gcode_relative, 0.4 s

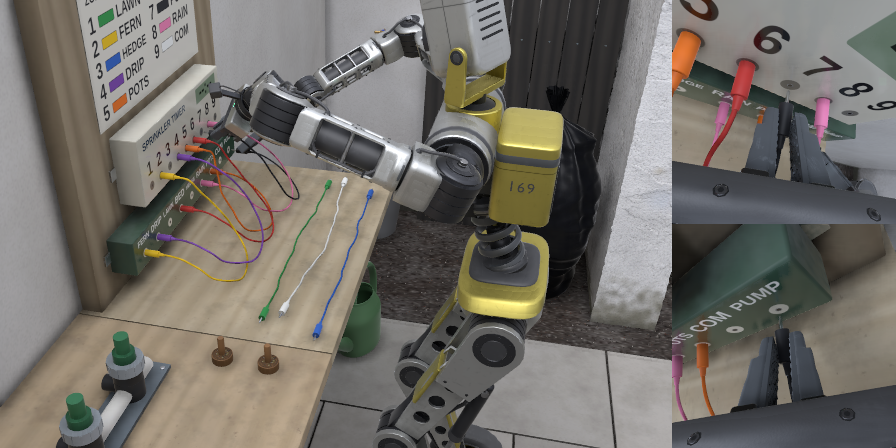R 600 -229 94, 69 34 -64, 5 -90 -42, 12. L 593 -73 208, 72 -27 -64, 4 -91 42, 12. Base. Camera -68 1314 909, 23 -82 -53, -96 -27 0

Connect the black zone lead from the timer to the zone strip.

T1 G91 G1 X12.0 Y0.1 Z0.3 A0.0 B0.0 C0.0 S0.0
T2 G91 G1 X12.3 Y0.5 Z-0.4 A0.0 B0.0 C0.0 S0.0
